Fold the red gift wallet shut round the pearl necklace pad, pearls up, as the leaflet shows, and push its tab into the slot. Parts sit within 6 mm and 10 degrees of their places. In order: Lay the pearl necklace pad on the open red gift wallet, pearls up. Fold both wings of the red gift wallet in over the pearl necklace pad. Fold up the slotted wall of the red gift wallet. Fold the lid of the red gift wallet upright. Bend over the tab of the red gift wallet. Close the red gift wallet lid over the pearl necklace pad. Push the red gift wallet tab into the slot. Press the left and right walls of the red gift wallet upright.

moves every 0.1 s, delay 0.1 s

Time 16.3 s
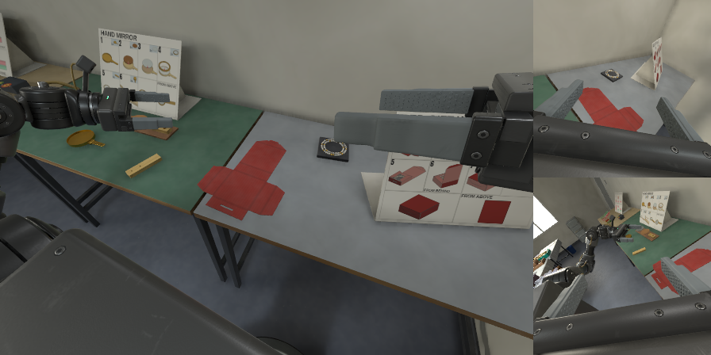C548 R522530297421529554561526575110e636527256 L445576370593521531533495406110e367596299

hold
R500498500 L500498500
R500493500e500493500 L500493500e500493500
R500486500e500485500 L500486500e500486500
R500478499e500478500 L500478499e500478500
R500473499e500474499 L500473499e500475501
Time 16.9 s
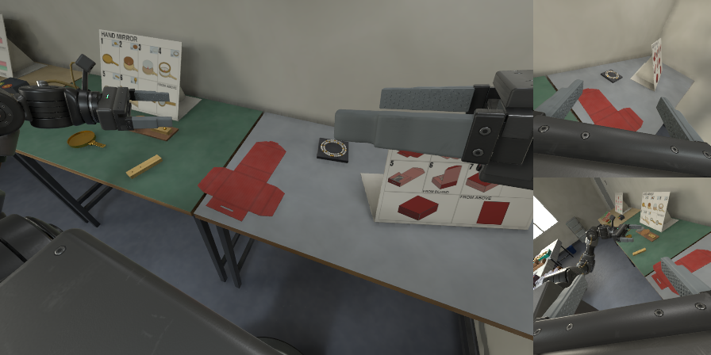C548 R522530297421529554561526575110e636525256 L445575370593521531533495406110e367595299

R500470499e499473499 L500470499e499473502
R500472500e500474499 L500473500e499474502
R500478500e500478500 L500478500e500477500
R500477500e500477500 L500477500e500477500
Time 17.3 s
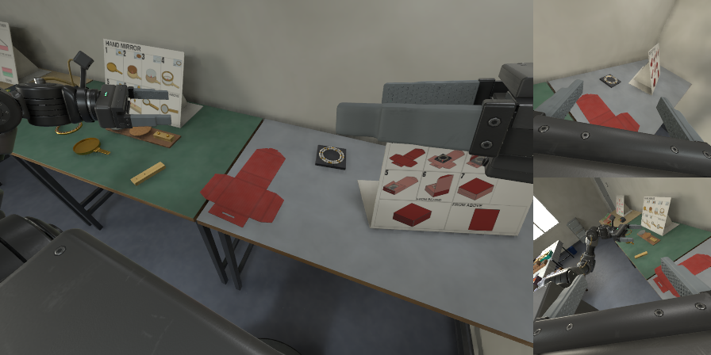C548 R522528297421529554561525575110e636524256 L445574370593521531533495406110e366594299

R500478500e500478500 L501478500e500478500
R501478500e500479500 L501478500e500478500
R500479500e500479500 L500478500e500478500
R500478500e500478500 L500477500e500478500
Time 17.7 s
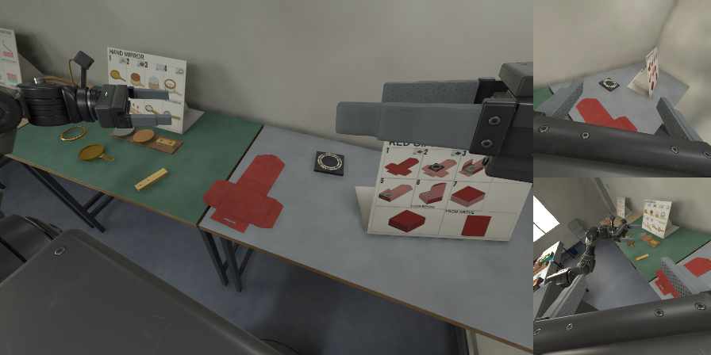C548 R522529297421529554561526575110e636524256 L445574370593521531533495406110e366594299

R500478500e500478500 L500478500e500479500
R500480499e500480500 L500480499e501480499
R500478500e500479500 L500479500e500479500
R500480500e500480500 L500480500e500479499
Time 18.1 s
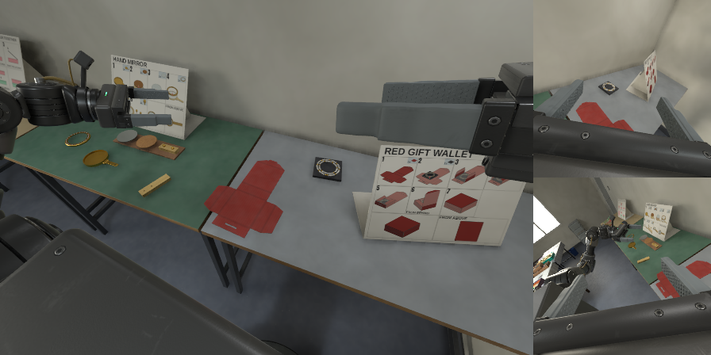C548 R522529297421529554561526575110e636524256 L445574370593521531533495406110e366594299

R500484500e501483501 L500485500e501482498
Re501490501 L500492500e502489497
hold
hold
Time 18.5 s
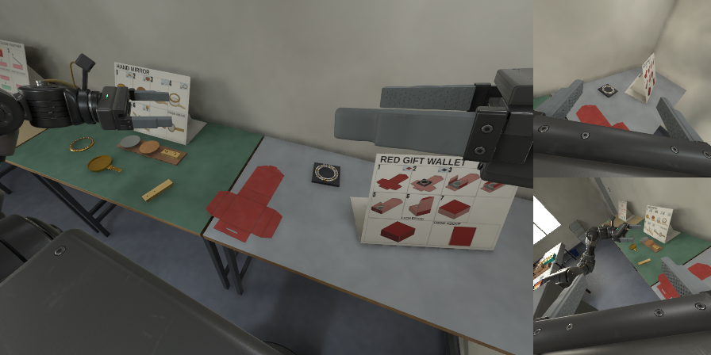C548 R522531297421529554561526575110e636527256 L445576370593521531533495406110e367596299

L500499500
hold
hold
B503500503
